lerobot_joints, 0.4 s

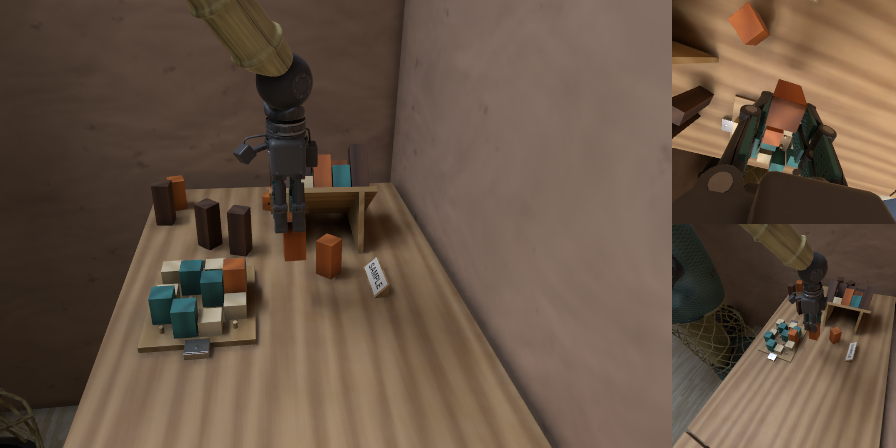R joints 144 21 2 105 -29 -40 36, 723 -364 179, 2 0 -100, -42 -91 0, 37. Torso joints 655. Base. Camera 335 -1075 591, 50 73 -47, 83 -55 3
{"j1.pos": 144.1, "j2.pos": 21.4, "j3.pos": 1.8, "j4.pos": 105.4, "j5.pos": -29.2, "j6.pos": -40.0, "j7.pos": 36.2, "grip.pos": 33, "t1.pos": 654.6, "forward.pos": 0.0, "left.pos": 0.0, "turn_left.pos": 0.0}

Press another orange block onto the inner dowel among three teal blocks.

{"j1.pos": 150.6, "j2.pos": 17.1, "j3.pos": 2.3, "j4.pos": 118.0, "j5.pos": -28.3, "j6.pos": -34.9, "j7.pos": 42.2, "grip.pos": 0, "t1.pos": 655.1, "forward.pos": 0.1, "left.pos": 0.0, "turn_left.pos": 0.0}
